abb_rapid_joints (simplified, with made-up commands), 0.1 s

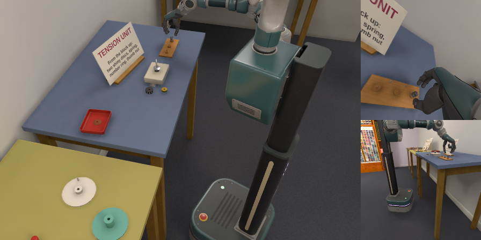R joints 81 61 -86 77 77 -50 16, 657 -368 949, -1 1 -100, 100 6 -1, 34, tips 15 22 124, 24 71 125, 7 72 126, -10 40 66, -21 39 60. Torso joints 697. Base. Camera -176 835 1798, 37 -59 -72, -84 -55 1
MoveAbsJ [81.4,61.1,-85.6,76.9,77.5,-50.3,16.0], v10, fine, tool0;
g_MoveTo 34.3;
Set_thumb [14.9,22.0,124.4];
Set_index [24.1,70.9,125.4];
Set_middle [6.5,71.8,125.5];
Set_ring [-9.6,40.2,65.6];
Set_little [-21.3,39.4,59.7];
Set_torso [697.1];
Set_base [0.0,0.0,0.0];

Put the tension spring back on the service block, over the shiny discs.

MoveAbsJ [79.5,60.5,-87.1,75.4,77.4,-46.7,15.4], v200, fine, tool0;
g_MoveTo 34.6;
Set_thumb [14.8,22.1,124.4];
Set_middle [6.5,71.9,125.5];
Set_ring [-10.4,40.3,66.2];
Set_little [-21.2,39.4,59.9];
Set_torso [696.1];
Set_base [-0.1,0.1,0.0];
